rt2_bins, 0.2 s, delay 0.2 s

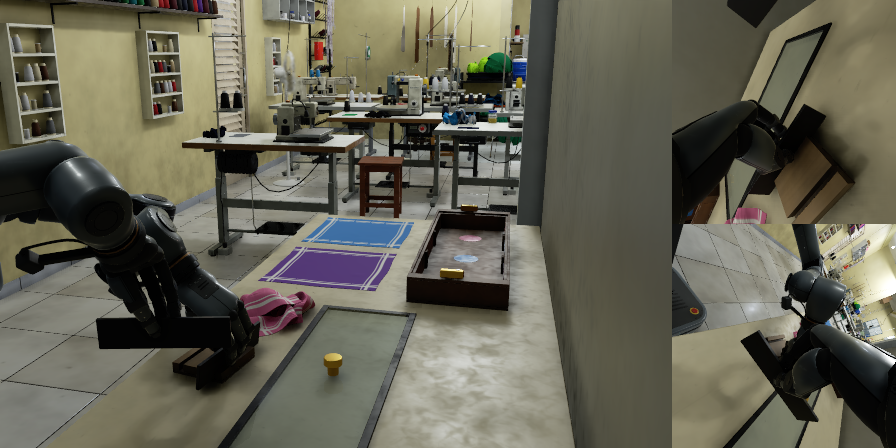R 494 -200 157, 29 4 -96, -17 99 -1, 0, tips 17 37 123, 24 55 125, 6 53 124, -13 48 121. L 556 -41 36, 18 25 -95, -82 57 0, 5, tips 17 -38 123, 25 -65 125, 6 -56 125, -13 -54 121. Base. Camera 735 -986 501, 0 97 -26, 100 -1 -1

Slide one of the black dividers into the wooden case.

0 128 128 128 128 128 128 255 128 128 128 128 128 128 128 128 128 128 128 128 128 128 128 128 128 128 255 128 128 128 128 129 128 128 129 128 129 129 127 128 128 128
